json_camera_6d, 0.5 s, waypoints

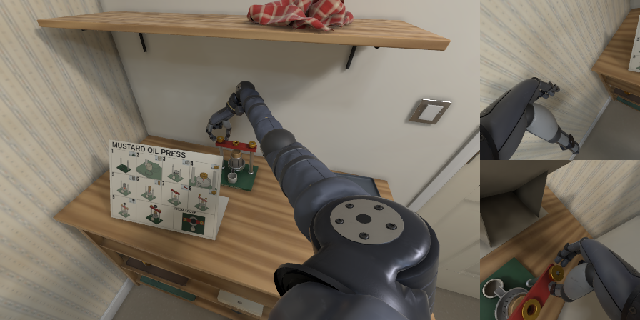R -85 -95 839, 0 76 65, -100 -2 2, 37, tips 15 21 124, 24 73 125, 6 73 125, -10 40 66, -21 39 60. L -543 133 215, 0 75 66, 73 45 -51, 96, tips 15 12 123, 21 -106 124, 4 -106 125, -13 -107 122, -28 -104 102. Base. Head -47 41. Camera 669, 0 -75 -66
{"right": {"position": [-0.085, -0.095, 0.839], "rotation": [-0.029, 0.653, -0.757, -1.000, -0.020, 0.022], "gripper": 0.037, "thumb": [0.015, 0.021, 0.124], "index": [0.024, 0.073, 0.125], "middle": [0.006, 0.073, 0.125], "ring": [-0.010, 0.040, 0.066], "little": [-0.021, 0.039, 0.060]}, "left": {"position": [-0.543, 0.133, 0.215], "rotation": [0.681, -0.481, 0.552, 0.732, 0.447, -0.513], "gripper": 0.096, "thumb": [0.015, 0.012, 0.123], "index": [0.021, -0.106, 0.124], "middle": [0.004, -0.106, 0.125], "ring": [-0.013, -0.107, 0.122], "little": [-0.028, -0.104, 0.102]}, "base": [0.000, 0.000, 0.000], "head": [-0.821, 0.716]}

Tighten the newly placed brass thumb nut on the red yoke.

{"right": {"position": [-0.085, -0.095, 0.840], "rotation": [-0.044, 0.652, -0.757, -0.999, -0.029, 0.033], "gripper": 0.026, "thumb": [0.015, 0.027, 0.124], "index": [0.024, 0.069, 0.125], "middle": [0.006, 0.067, 0.125], "ring": [-0.010, 0.040, 0.066], "little": [-0.021, 0.039, 0.060]}, "left": {"position": [-0.543, 0.133, 0.215], "rotation": [0.681, -0.481, 0.552, 0.732, 0.448, -0.513], "gripper": 0.096, "thumb": [0.015, 0.012, 0.123], "index": [0.021, -0.106, 0.124], "middle": [0.004, -0.106, 0.125], "ring": [-0.013, -0.107, 0.122], "little": [-0.028, -0.104, 0.102]}, "base": [0.000, 0.000, 0.000], "head": [-0.819, 0.715]}
